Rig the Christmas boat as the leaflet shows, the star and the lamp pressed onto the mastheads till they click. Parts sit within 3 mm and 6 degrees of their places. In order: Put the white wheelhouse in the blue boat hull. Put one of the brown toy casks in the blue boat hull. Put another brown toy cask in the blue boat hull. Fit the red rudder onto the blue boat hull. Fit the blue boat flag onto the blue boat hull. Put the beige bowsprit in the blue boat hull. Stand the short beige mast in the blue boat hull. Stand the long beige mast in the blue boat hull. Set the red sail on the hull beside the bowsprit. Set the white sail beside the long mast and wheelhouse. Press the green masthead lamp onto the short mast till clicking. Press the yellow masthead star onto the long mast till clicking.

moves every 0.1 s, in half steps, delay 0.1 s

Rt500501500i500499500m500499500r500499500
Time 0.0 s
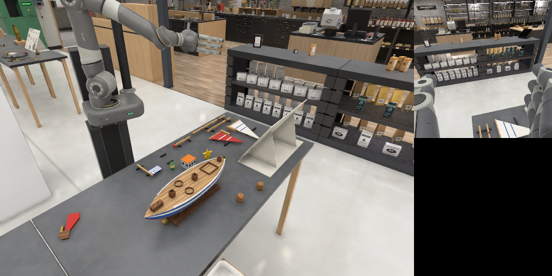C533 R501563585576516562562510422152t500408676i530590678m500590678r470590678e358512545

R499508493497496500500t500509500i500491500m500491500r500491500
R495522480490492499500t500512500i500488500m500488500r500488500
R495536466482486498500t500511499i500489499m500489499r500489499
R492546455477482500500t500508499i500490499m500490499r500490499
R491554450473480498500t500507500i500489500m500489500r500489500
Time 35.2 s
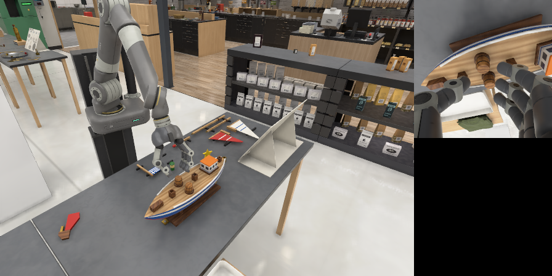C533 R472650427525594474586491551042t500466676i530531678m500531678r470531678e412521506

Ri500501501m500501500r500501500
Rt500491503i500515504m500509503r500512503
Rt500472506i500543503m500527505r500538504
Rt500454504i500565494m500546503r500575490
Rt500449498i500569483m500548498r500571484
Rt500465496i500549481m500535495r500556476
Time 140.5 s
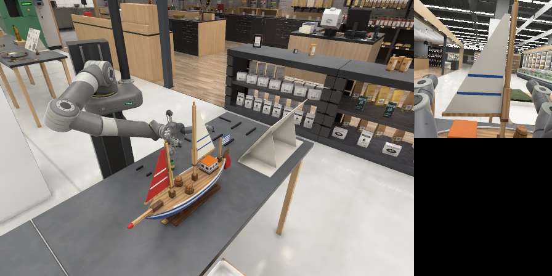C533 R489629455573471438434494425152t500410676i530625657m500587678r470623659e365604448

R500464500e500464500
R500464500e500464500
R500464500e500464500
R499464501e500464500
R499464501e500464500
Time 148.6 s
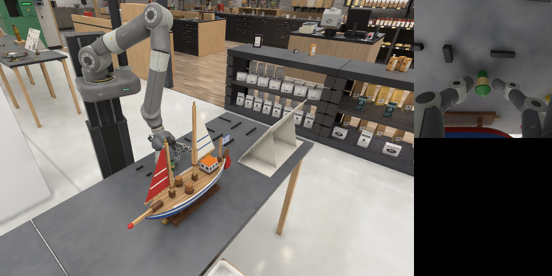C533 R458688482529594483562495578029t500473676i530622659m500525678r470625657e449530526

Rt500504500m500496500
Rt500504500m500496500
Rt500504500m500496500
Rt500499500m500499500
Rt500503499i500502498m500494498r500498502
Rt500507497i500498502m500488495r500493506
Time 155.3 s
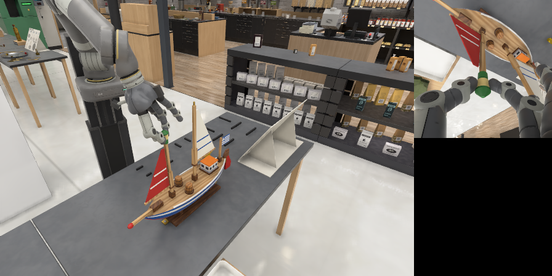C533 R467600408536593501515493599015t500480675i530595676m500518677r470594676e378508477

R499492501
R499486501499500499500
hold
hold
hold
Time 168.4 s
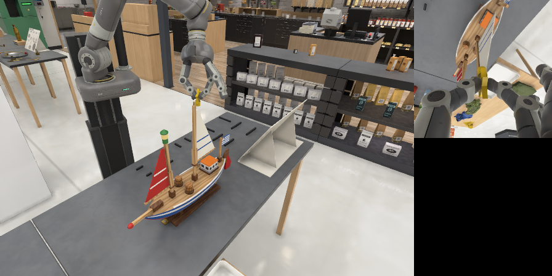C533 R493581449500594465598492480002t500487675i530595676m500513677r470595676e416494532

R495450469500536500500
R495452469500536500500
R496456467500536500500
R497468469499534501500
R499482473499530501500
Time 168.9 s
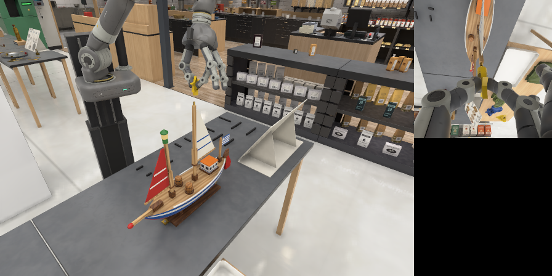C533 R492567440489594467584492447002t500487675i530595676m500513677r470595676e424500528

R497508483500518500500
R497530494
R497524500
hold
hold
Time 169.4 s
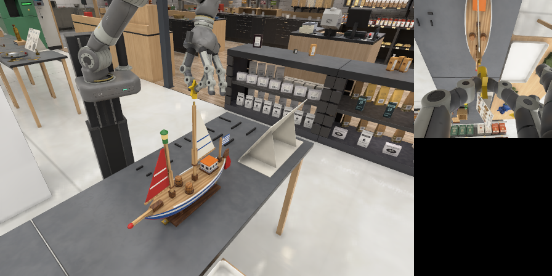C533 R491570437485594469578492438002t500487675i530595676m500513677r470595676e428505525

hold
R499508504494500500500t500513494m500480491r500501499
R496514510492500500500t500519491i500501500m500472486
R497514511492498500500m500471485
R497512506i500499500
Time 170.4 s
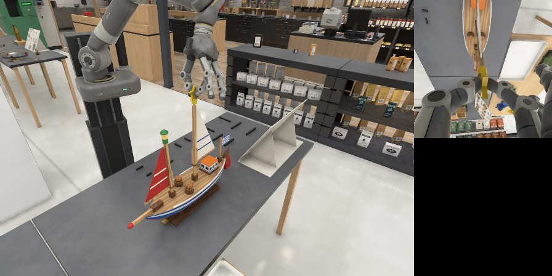C533 R491576439485592464578489439001t500488675i530595676m500512677r470594676e427502529

R500516500
R500512500
hold
hold
R503504497
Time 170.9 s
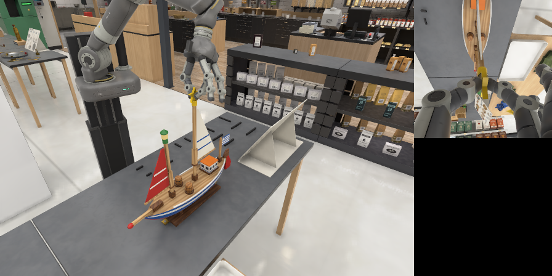C533 R491577439485592463578488439001t500488675i530595676m500512677r470594676e428503529

R504496496501500501500
R503490494
R503486494501500501500
R501486499
hold
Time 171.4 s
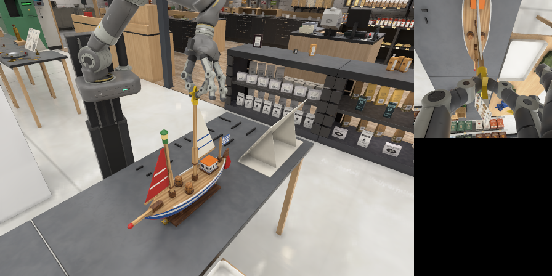C533 R492575438484592464579490439001t500488675i530595676m500512677r470594676e429504528

hold
R500504500
R500508500
R500510500
R500510500t500514493m500477489
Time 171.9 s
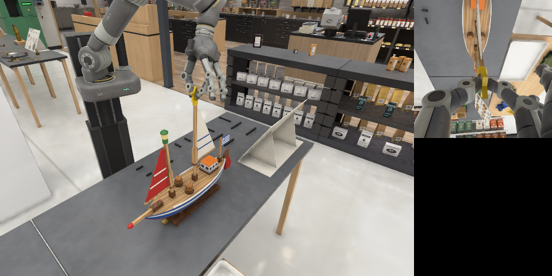C533 R492576438484592464579490439001t500488675i530595676m500512677r470594676e429504528

R499506501t500505498m500492497
Rt500499500m500501500
Rt500498500m500502500
Rt500497500m500503500
Rt500496500m500503500
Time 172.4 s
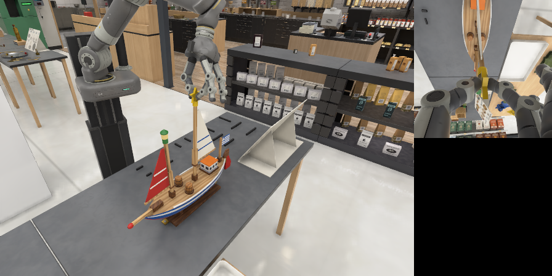C533 R492577438484592464579490439006t500486676i530595676m500515678r470594676e429504528

Rt500486500i500514493m500512500r500513493
Rt500488500i500517491m500510500r500517491
Ri500521488m500507500r500522488
Ri500517488r500515491
R500496500t500495500i500513490m500504500r500512491
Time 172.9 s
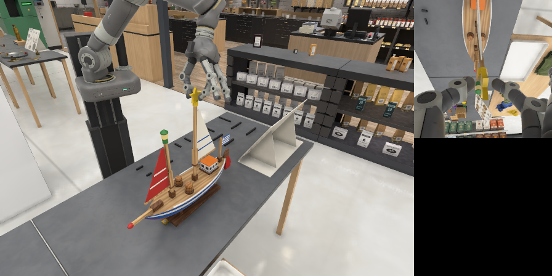C533 R492577438484592464579490439028t500474676i530614666m500525678r470614666e429504528

R500480500t500487500m500512500r500507494
R500460500t500485500m500515500r500507494
R499444499i500505496r500507494
R499432499i500505496
R500428500
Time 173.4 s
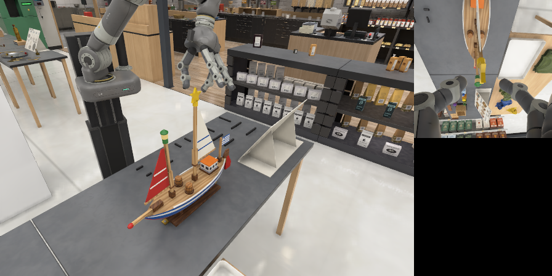C533 R492567438485592464579489439056t500459676i530622659m500539678r470623658e428503527

R500428500i500501499
R499430499i500501499
R499436499
R500450500
R501466499
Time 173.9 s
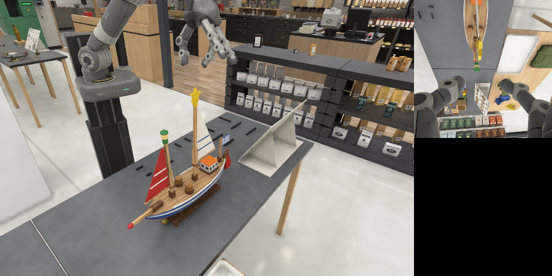C533 R492548438485592464579489439060t500458676i530623658m500541678r470625657e427503525

R501482499
hold
hold
hold
hold
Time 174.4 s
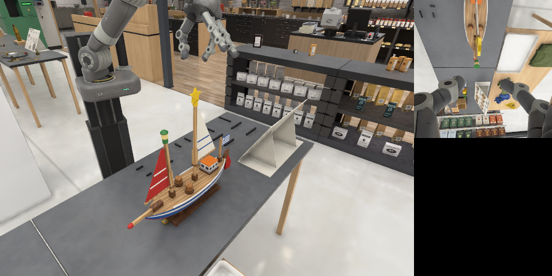C533 R492545438484592464579490439060t500458676i530623658m500541678r470625657e428505523

hold
hold
hold
hold
hold
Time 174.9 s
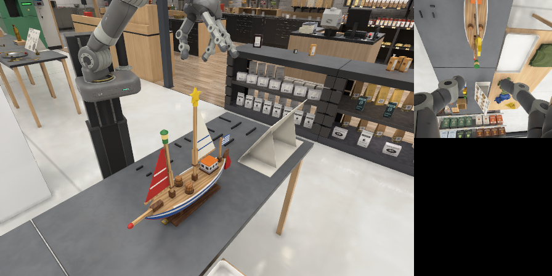C533 R492545438484592464579490439060t500458676i530623658m500541678r470625657e428505523

done
